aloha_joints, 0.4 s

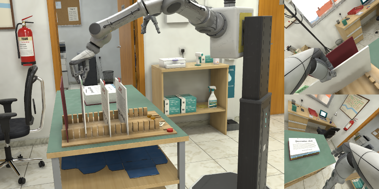R joints 101 32 -61 96 -111 99 -98, 558 77 1283, 0 0 -100, 100 0 0, 104, tips 9 -10 133, 25 112 135, 7 113 135, -11 113 131. L joints 86 111 -120 72 -78 31 -153, 448 820 1090, 0 0 -100, -66 -75 0, 0, tips 17 -43 134, 18 -57 135, 7 -47 72, -11 -45 64. Torso joints 830. Base. Camera -583 1764 1333, 57 -79 -23, -81 -58 -3
[1.497, 1.942, -2.103, 1.253, -1.359, 0.536, -2.674, 0.00, 0.017, -0.043, 0.134, 0.018, -0.057, 0.135, 0.007, -0.047, 0.072, -0.011, -0.045, 0.064, 1.768, 0.559, -1.069, 1.680, -1.935, 1.727, -1.718, 1.00, 0.009, -0.010, 0.133, 0.025, 0.112, 0.135, 0.007, 0.113, 0.135, -0.011, 0.113, 0.131, 0.830, 0.000, 0.000, 0.000]

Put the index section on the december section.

[1.575, 1.901, -1.935, 1.307, -1.569, 0.769, -2.482, 0.00, 0.022, -0.078, 0.116, 0.025, -0.023, 0.116, 0.007, -0.049, 0.068, -0.011, -0.046, 0.061, 1.767, 0.558, -1.070, 1.676, -1.936, 1.725, -1.721, 1.00, 0.009, -0.010, 0.133, 0.025, 0.112, 0.135, 0.007, 0.113, 0.135, -0.011, 0.113, 0.131, 0.830, 0.000, 0.000, 0.000]
